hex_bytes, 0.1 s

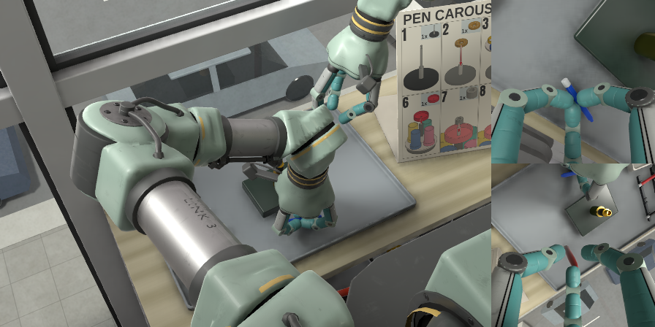R 131 661 649, -24 96 -13, -82 -14 56, 22, tips 0 -19 147, 16 10 147, -17 9 147. L 75 808 524, -1 100 7, -18 -7 98, 4, tips 0 13 132, 7 -4 133, -7 -4 133. Base. Camera 832, -2 78 63, 100 2 0

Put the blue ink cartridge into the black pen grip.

800800800800800800D748008008008008008008008008007FD8057CD800800800FFF8008008007F38097FB80D8097FB800800800
